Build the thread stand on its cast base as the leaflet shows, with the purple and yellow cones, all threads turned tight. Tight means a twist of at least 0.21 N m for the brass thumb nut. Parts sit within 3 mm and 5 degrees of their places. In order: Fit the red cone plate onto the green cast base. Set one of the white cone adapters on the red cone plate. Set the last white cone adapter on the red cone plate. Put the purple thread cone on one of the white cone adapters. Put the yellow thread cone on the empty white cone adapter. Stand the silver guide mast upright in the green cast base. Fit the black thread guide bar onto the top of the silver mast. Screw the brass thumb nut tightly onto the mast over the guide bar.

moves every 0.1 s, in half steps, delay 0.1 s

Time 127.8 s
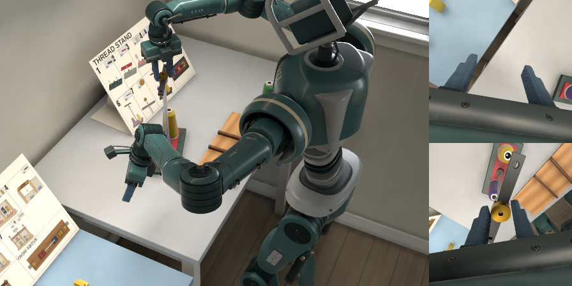C544 R465776603500600499589500545036e532729636 L443808519466594503508500600067e493734453

hold
hold
hold
hold
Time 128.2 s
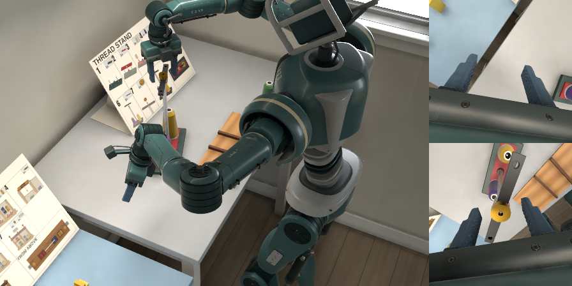C544 R465776603500600499589500545060e532729636 L443808519466594503508500600067e493734453

R500486500
R500470500500500500530
R506454499500500502500
R514444500499500504500
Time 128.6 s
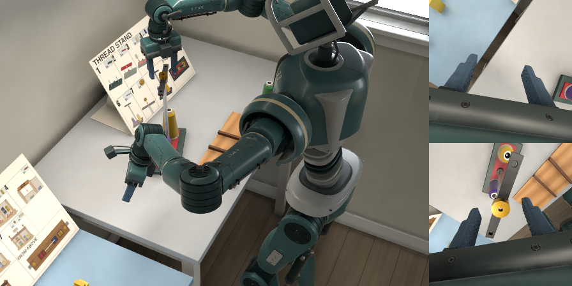C544 R465772603500600499589500545066e533728636 L443808519466594503508500600067e493734453

R536452503500500510500
R562470503499500518500
R582482504498500524500
R594486504498500526500
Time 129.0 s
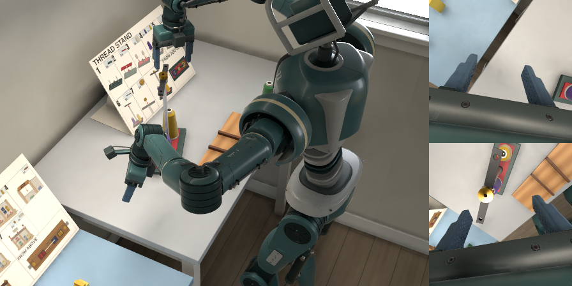C544 R475763604490599499589510545090e539721645 L443808519466594503508500600067e493734453

R595490502498500526500
R591492501498500526500
R574494503499500520500
R550496501498500514500
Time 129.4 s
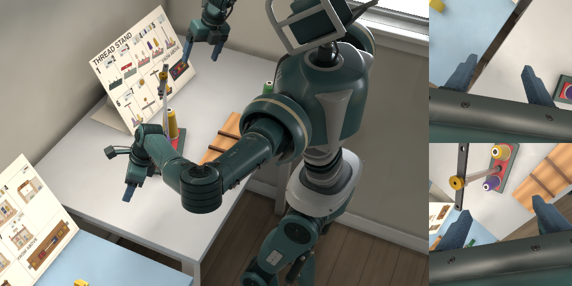C544 R495761605470595498585528544090e556718662 L443808519466594503508500600067e493734453

R526500500499500506500
R510500500
hold
hold
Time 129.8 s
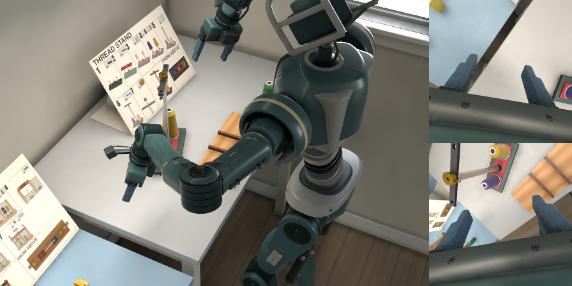C544 R500760605466594498584532544090e563717667 L443808519466594503508500600067e493734453

hold
hold
hold
hold
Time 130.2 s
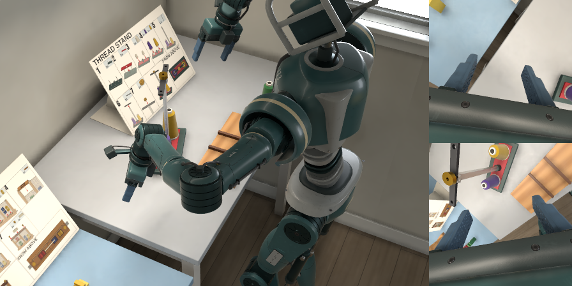C544 R500760605466594498584531544090e563717667 L443808519466594503508500600067e493734453

hold
hold
hold
hold
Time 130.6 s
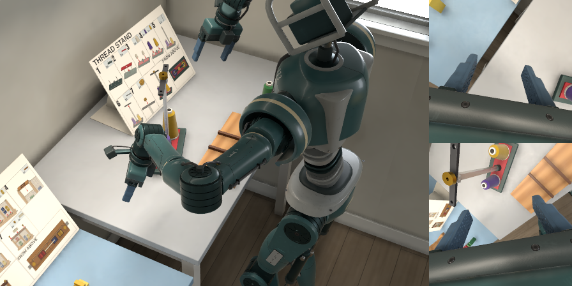C544 R500760605466594498584531544090e563717667 L443808519466594503508500600067e493734453

done
